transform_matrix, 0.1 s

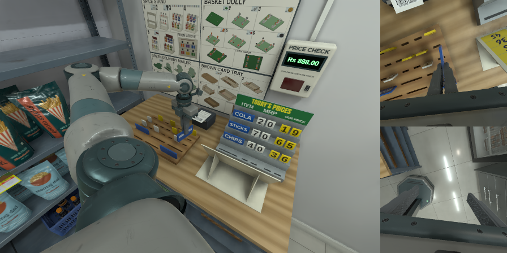R 457 -391 351, 0 0 -100, 0 -100 0, 128. L 378 556 128, 0 0 -100, 21 -98 0, 5. Base. Head 57 41. Camera 99 72 640, 41 64 -65, 84 -54 0
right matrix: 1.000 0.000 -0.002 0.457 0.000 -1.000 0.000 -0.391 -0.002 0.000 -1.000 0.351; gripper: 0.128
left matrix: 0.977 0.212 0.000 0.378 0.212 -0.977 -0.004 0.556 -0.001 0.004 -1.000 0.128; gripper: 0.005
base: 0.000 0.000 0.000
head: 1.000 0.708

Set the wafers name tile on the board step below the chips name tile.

right matrix: 1.000 0.000 -0.001 0.457 0.000 -1.000 0.001 -0.391 -0.001 -0.001 -1.000 0.351
left matrix: 1.000 -0.014 -0.002 0.404 -0.014 -1.000 -0.004 0.528 -0.002 0.004 -1.000 0.128; gripper: 0.000
